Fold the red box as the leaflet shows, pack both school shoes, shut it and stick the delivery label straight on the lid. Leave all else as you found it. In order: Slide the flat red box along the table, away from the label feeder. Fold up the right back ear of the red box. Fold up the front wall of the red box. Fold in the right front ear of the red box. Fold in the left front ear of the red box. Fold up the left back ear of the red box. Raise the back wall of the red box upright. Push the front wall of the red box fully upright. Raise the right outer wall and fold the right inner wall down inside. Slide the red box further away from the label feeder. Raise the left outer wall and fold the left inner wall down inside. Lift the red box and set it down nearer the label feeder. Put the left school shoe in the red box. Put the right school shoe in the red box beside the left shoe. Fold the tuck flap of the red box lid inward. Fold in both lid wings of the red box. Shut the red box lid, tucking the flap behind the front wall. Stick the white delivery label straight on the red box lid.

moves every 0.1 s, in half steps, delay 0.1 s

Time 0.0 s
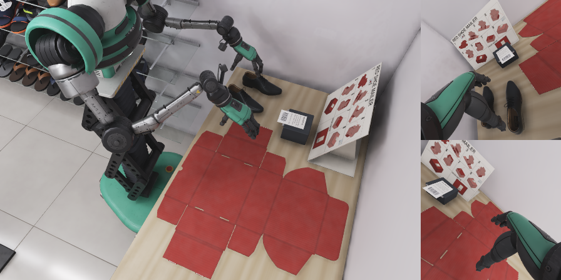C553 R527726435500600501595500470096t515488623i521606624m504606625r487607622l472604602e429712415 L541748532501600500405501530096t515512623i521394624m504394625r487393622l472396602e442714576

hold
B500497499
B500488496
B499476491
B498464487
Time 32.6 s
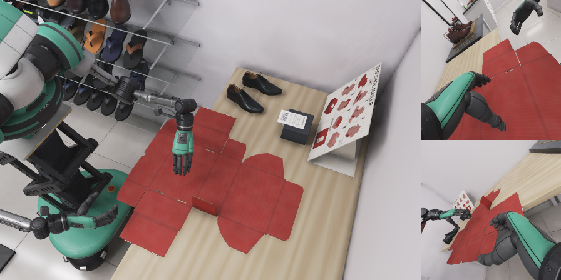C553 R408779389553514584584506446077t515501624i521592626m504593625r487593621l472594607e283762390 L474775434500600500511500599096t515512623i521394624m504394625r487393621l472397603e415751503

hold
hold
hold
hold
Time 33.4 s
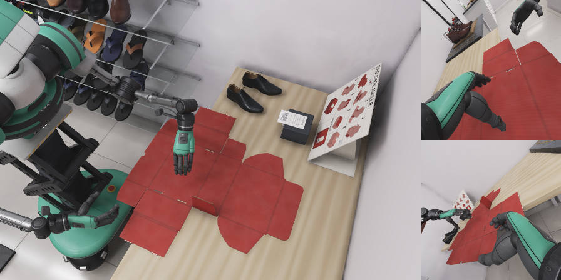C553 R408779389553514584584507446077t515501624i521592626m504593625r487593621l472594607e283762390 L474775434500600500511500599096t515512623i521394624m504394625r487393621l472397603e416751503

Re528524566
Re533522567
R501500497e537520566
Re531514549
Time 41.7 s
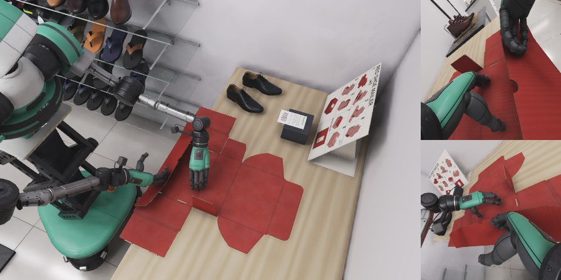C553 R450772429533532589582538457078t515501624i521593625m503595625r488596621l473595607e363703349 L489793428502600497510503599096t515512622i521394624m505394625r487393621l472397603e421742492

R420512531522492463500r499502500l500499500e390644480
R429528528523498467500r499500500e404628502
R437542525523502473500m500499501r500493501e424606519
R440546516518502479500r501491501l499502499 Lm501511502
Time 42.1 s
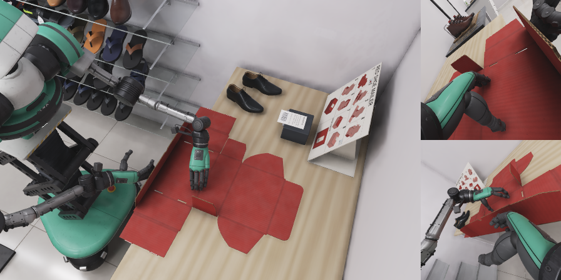C553 R434772434534512593591522464077t515501624i521593625m504593625r487603620l473592608e344728344 L489793427502600497510503599096t515512622i521394624m504395625r487393621l472397603e421742492

R444540497509504484500 Lm500510502
R448532469496504489500r500496501
R455524439483506493500
R459516415471508495500 Lt500495502
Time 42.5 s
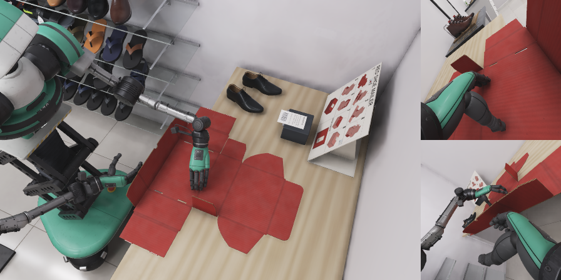C553 R422780434537502593592513463077t515501624i521593625m504592626r488594621l473591609e333737345 L489793427502600497510503599096t515512622i521394624m504395625r487393621l472397603e421741492

R463510403465508497500
R468506403464508499500e437444470 Lm501509503
R474504414466506501500 Lt501496501
R484504438475504500500 Lm501508503
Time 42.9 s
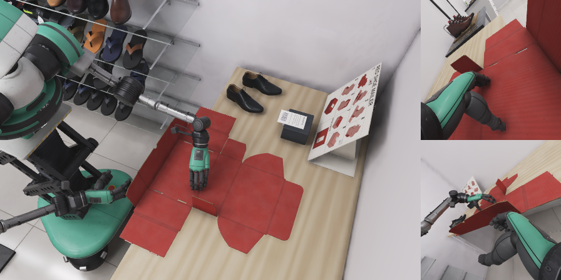C553 R414783415543521588590502456077t515501624i521593625m504592626r487593622l473591609e319727339 L489793427502600497510503599096t515512623i521394624m504395625r487393621l472397603e421741492

R494504468
hold
Lm500508502
hold
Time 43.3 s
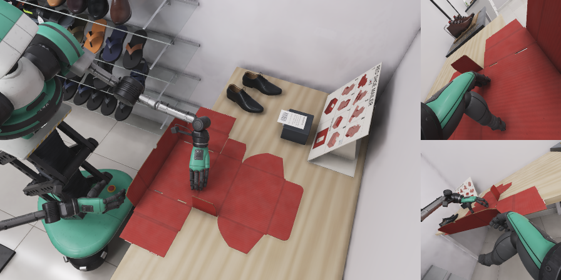C553 R411783407544531584589496454077t515501624i521593625m504592626r487593622l473591609e314723337 L489793427502600497510503599096t515511623i521394624m504395626r487393621l472397603e421741492

Lm500507502
R504502499
hold
hold
Lm500506502
hold
hold
hold
Lm500505502
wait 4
Re487510504 Lt501497500
Re475520508 Lm500504502
Re468526513
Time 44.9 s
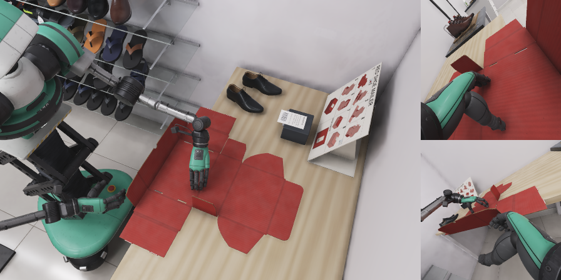C553 R411783407544531584589496454077t515501624i521593625m504592626r487593622l473591609e313723338 L489793428502600497510503599096t515511623i521394624m504394625r487393621l472397603e421741492

R504502501e469528515
Re469526515 Lt502497501
R504502501e470528516
R504502501500500500500e470528518
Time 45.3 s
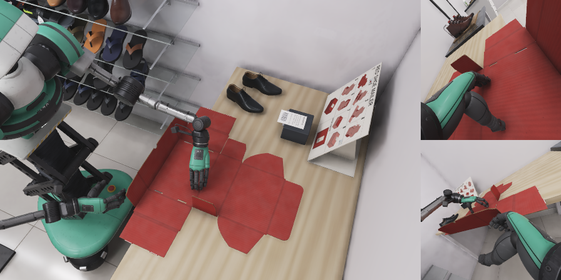C553 R411783407544531584589497454077t515501624i521593625m504592626r487593622l473591609e307728340 L489793428502600497510503599096t515511622i521394624m504394625r487393621l472397603e421741492

Re469528521
Re470528523
Re472528522
R504500501e475526521
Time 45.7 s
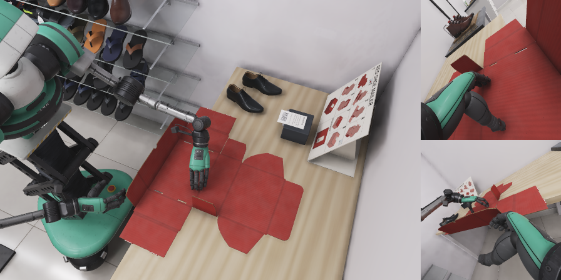C553 R411783407545531584589496454077t515501624i521593625m504592626r487593622l473591609e301734344 L489793428502600497510503599096t515511622i521394624m504394625r487393621l472397603e421741492

R504500501e477522520
Re481518519
Re485516518 Lm500504502
Re488516515
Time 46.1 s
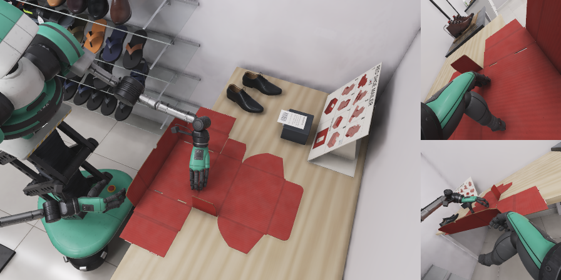C553 R411783407545531584589496454077t515501624i521593625m504592626r487593622l473591609e297739348 L489793428502600497510503599096t515511622i521394624m504394625r487393621l472397603e422741492

hold
Re493510511
hold
hold
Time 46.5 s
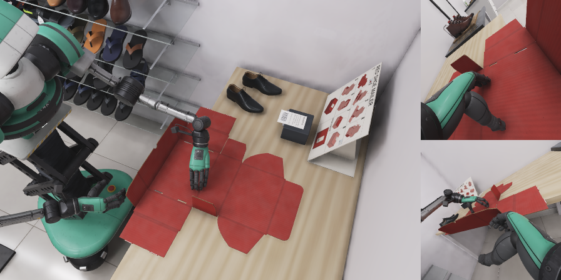C553 R411783407545531584589496454077t515501624i521593625m504592626r487593622l473591609e295741351 L489793428502600497510503599096t515511623i521394624m504394625r487393621l472397603e422742492

hold
R523496492 Lm500504501
R543490484
R557486475497500503500
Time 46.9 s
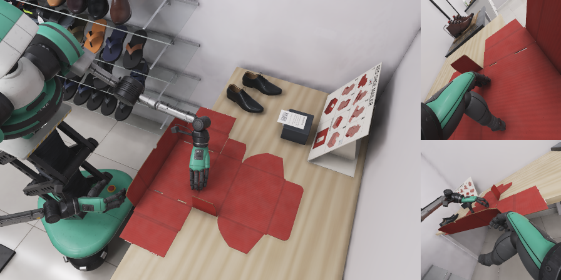C553 R412783407545531584589497454077t515501624i521593625m504592626r487593622l473590609e295741351 L489793428502600497510503599096t515511623i521394624m504394625r487393621l472397603e422741492

R561486473493500504500
R565488474490500508500
R571490479486502509500m500501499 Lm500503502
R572490489485502511500
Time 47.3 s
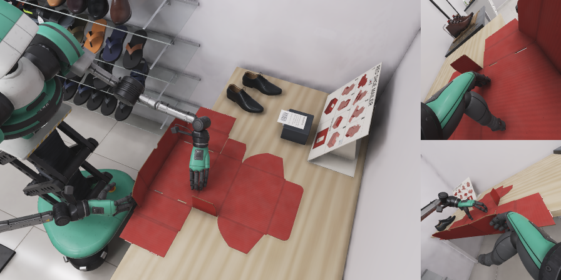C553 R423780402544535583589497454076t515501624i521593625m504591626r487593622l473590609e305740347 L489793428502600498510502599096t515511623i521394624m504394625r487393621l472397603e422741492

R571492504485500511500e570494489
R566490522487496511500e574494494
R561488539486496509500e570500502
R542484551486494509500e554510511 Lt503497501m500503503
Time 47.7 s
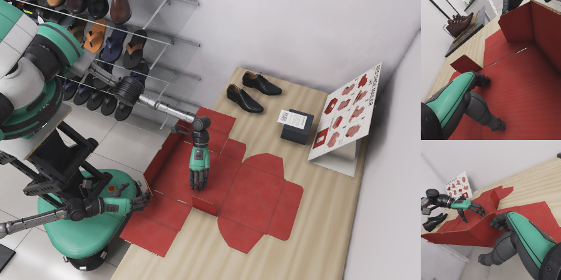C553 R437778403541546579589499455076t515501624i521591626m504593625r487593622l473590609e319738344 L489793428502600497510502599096t515511623i521394624m504394625r487393621l472397603e422741492

R525484555487494506500i500502499e539516515
R509486558489494506500e525518517
R499492559489494506500i501502500e520518516 Lt502497501
R487500561489492506500e516518516
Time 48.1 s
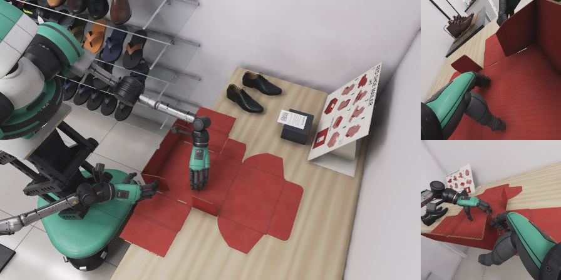C553 R442775414535554576591500458077t515501624i520592625m504593625r487593622l473590609e328741347 L489793428502600497510503599096t515511623i521394624m504394626r487393621l472397603e422741492

R478508562487490506500e513518515
R477510556485490505500e513514513
R477514546485492505500i500498500e511508509 Lm499503501
R482514534489492506500e508504506
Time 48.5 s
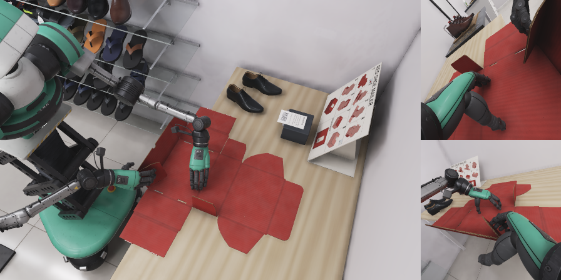C553 R437776426529562573593500464078t515501624i521595625m504593625r487593622l473590609e331744350 L489793428502600497510503599096t515511623i521394624m504394626r487393621l472397603e422741492

R484514522491494505500e508502504
R493508511m500499501e504500501
R499504504496498501500e502500499
Rm500499501
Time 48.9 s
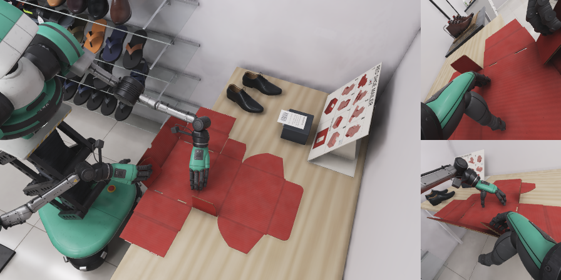C553 R433778431525568569594499467077t515501624i521593625m504593625r487593622l473590609e332745351 L489793428502600497510503599096t515511623i521394624m504394625r487393621l472397603e422741492

Rr501499500 Lm500502502
hold
Rm501498500
hold
hold
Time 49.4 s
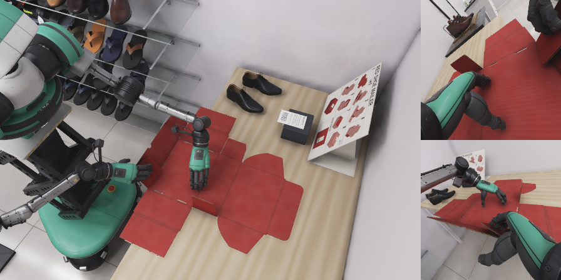C553 R433778431524569569595499468077t515501624i521593625m504593626r488593622l473591609e332745351 L489793428502600497510503599096t515510623i521394624m504393625r487393621l472397603e422741492

hold
Rm500499499
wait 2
Rm499499500r499500500
R507502496503500501500
R522494476510504499500 Lm499503501
R537486452515510495500
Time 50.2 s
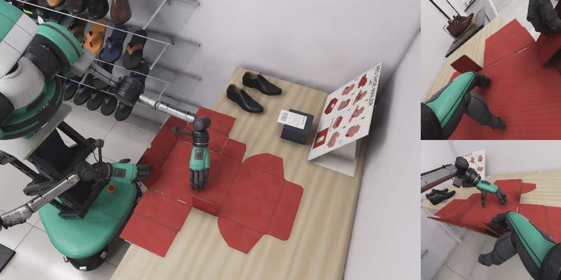C553 R433778431524568569595500468076t515501624i521593625m504592625r487593622l473591609e332745351 L489793428502600497510503599096t515510623i521394624m504393625r487393621l472397603e422741492

R542486429519512494500 Lt503498500
R535494417519512494500m500501500
R518508403519512494500
R504514398514512491500 L495532504
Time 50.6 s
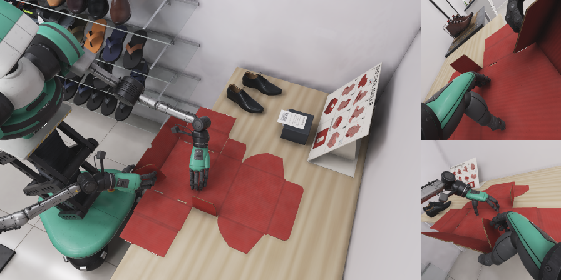C553 R440775419532559575592500461076t515501624i521593625m504591625r487593622l473591609e329742348 L489793428502600498511502599096t515510623i521394624m504393625r487393621l472397603e422741492

R500490405489510491500 L495526504m500504502
R506458422459510490500 L495518504
R515438442440508490500 L497504503
R521438461434504492500e519474487 L497484503
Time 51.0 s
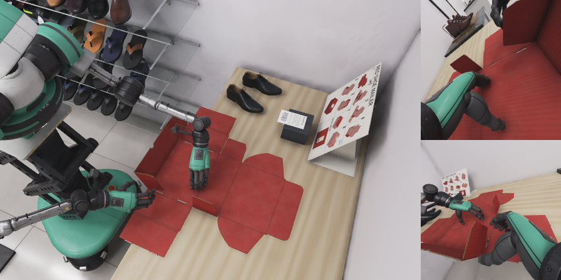C553 R441772400541561568589491455077t515501624i521593625m504592625r487593622l473591609e322736343 L489793428501600498511502599096t516510623i521394624m504393625r487393621l472397603e422741492

R535440492433496495500e555476494 L498446501t500500501
R547444522434488499500 L500408500t498502500m500501500
R551452546437482506500 L499396515496494501500t497503500m500498499
R547460558439480514500 L494406538489488504500t498503500m500497499
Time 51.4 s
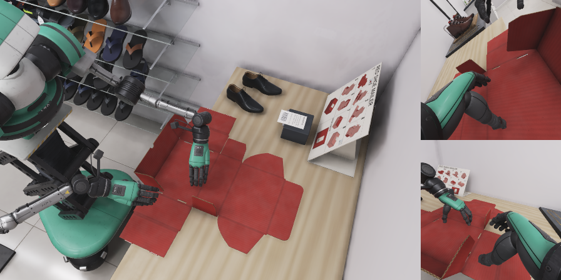C553 R447761396543583535589469466077t515501624i521593625m504592625r487593622l473591609e331732342 L488783428500600500510500599096t517509623i521394624m504397627r487393621l472397603e422741493

R527476573450480527500 L492418564476474504500
R504490583460484539500 L489424582464460506500
R478508587472488549500e602470553 L480436593458452508500
R465516583481492551500e588474555 L472444594456454508500
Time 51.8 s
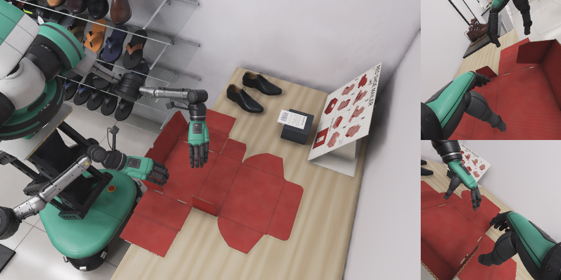C553 R452757408524597508597477488077t515501624i521593625m504592625r487593622l473591609e354728349 L487766438500599484494515599096t515512623i521394624m504394626r487393621l472397603e418748505

R470512554490496535500 L458460590462460506500
L447472583468468506500
L434486579473474507500e398554536
L422496576473476507500
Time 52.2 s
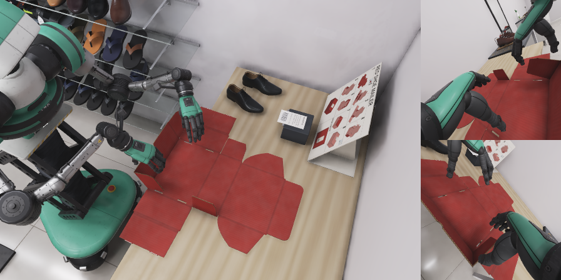C553 R446759420500600499600500493077t515501624i521593625m504592625r487593622l473591609e366724357 L480756455504591459466540585096t515512623i521394624m504394626r487393621l472397603e402761518

R500502500 L415510575477480506500
L411520569480484504500
L412530559489490504500e378516538
L415540547492494503500e384502545
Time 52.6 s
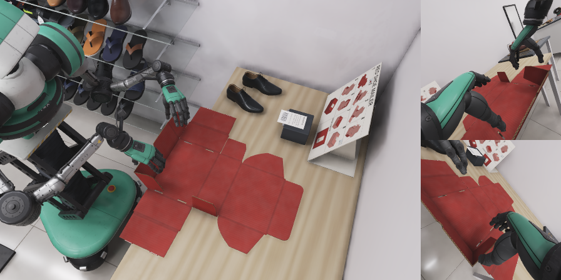C553 R446759420500600500600500493077t515501624i521593625m504592625r487593622l473591609e366724357 L464757469509583446454552572096t515512623i521394624m504394626r487393621l472397603e378770523

L415556535e384488549
L413568525e382478545
L421570516e394466550
L434562511e416462547
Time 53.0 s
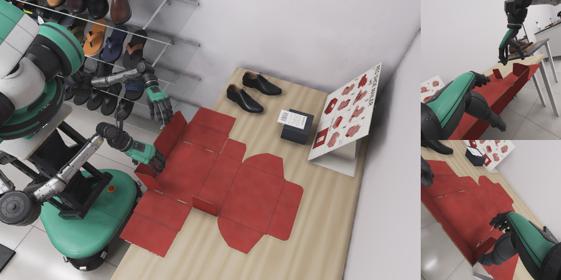C553 R446759420500600500600500493077t515501624i521593625m504592625r487593622l473591609e366725357 L447767477510582443451554569096t515512623i521394624m504394626r487393621l472397603e354768532

L460538507e452472533
L484516503
hold
hold
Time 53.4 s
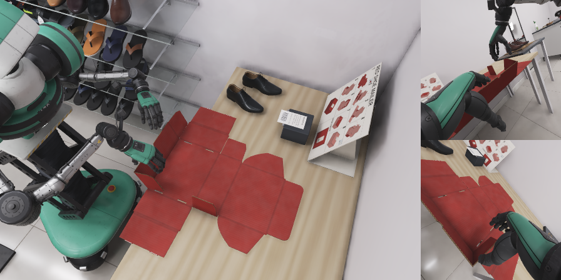C553 R446759420500600500600500493077t515501624i521593625m504592625r487593622l473591609e366725357 L437775479510582443451554569096t515512623i521394624m504394626r487393621l472397603e343763539

hold
hold
hold
R496498501
hold
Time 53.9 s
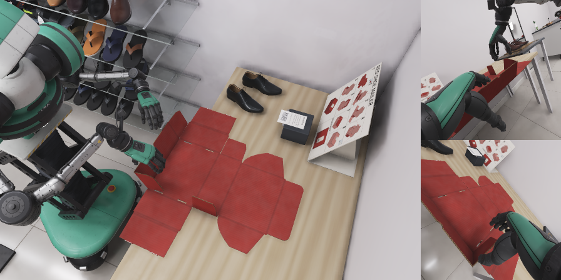C553 R446759420500600500600500493077t515501624i521593625m504592625r487593622l473591609e366725357 L438775479509582443451554569096t515512623i521394624m504394626r487393621l472397603e343763539

hold
hold
hold
R499500503e495536516
Re490570533
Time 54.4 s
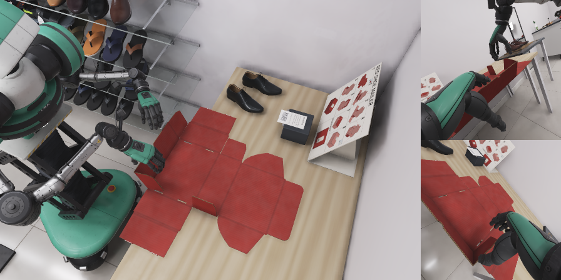C553 R446759420500600500600500493077t515501624i521593625m504592625r487593622l473591609e365725357 L438775479509582443451553569096t515512623i521394624m504394626r487393621l472397603e343763539

R499500503e487584544
Re487580551
R501498502e486576559
Re484572566
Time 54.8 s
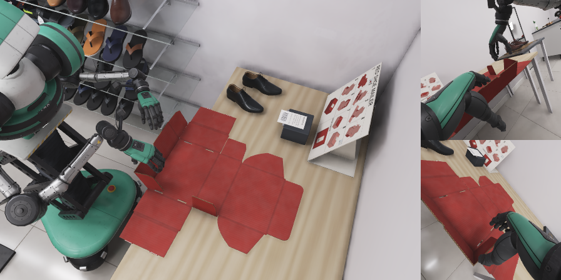C553 R446759420500600500600500493077t515501624i521593625m504592625r487593622l473591609e363739365 L438775479509582443451553569096t515512623i521394624m504394626r487393621l472397603e343763539

Re484566573
R501500502e484560579
Re485550577
hold
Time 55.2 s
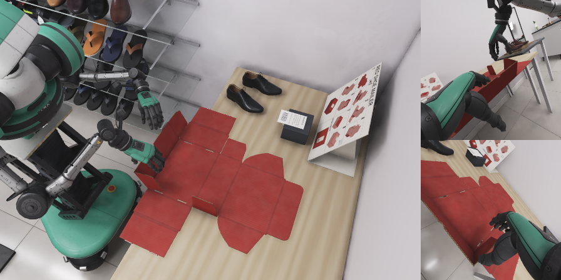C553 R446759420500600500600500493077t515501624i521593625m504592625r487593622l473591609e360753379 L438775479509582443451553569096t515512623i521394624m504394626r487393621l472397603e343763539

hold
hold
hold
B502501500
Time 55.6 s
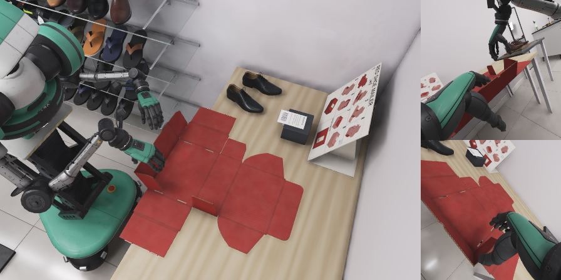C553 R446759420500600500600500493077t515501624i521593625m504592625r487593622l473591609e359756385 L438775479509582443451553569096t515512623i521394624m504394626r487393621l472397603e343763539

B509506500
B520512501
B530519502
B536522502
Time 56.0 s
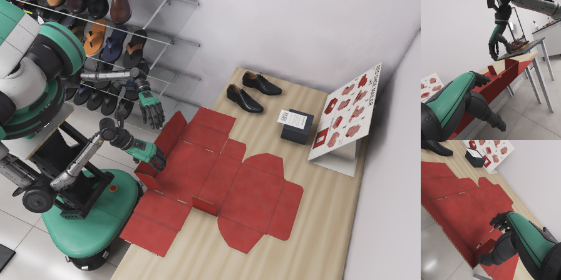C553 R449758421501600500600499493077t515501624i521593625m504592625r487593622l473591609e363756385 L440775479510582443451554569096t515512623i521394624m504394626r487393621l472397603e347763539

B537524502
L500500500 B535522502
B528518502
B518511501
